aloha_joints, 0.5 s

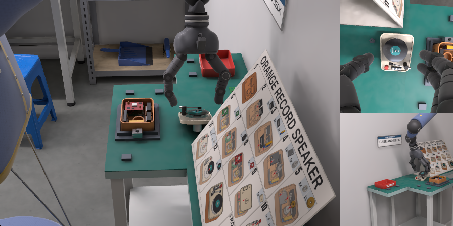R joints 132 -1 -123 110 -71 34 7, 621 22 879, -1 -39 -92, -100 1 1, 94, tips 0 -59 177, 15 57 178, -15 57 178. Torso joints 483. Camera 510 -900 1505, 4 81 -59, 100 -5 0
[2.297, -0.019, -2.154, 1.921, -1.235, 0.601, 0.118, 0.62, 0.000, -0.059, 0.177, 0.015, 0.057, 0.178, -0.015, 0.057, 0.178, 0.483]

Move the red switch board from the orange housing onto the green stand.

[2.370, 0.017, -2.123, 2.026, -1.148, 0.582, -0.317, 0.33, 0.000, -0.036, 0.177, 0.015, 0.034, 0.178, -0.015, 0.035, 0.178, 0.483]
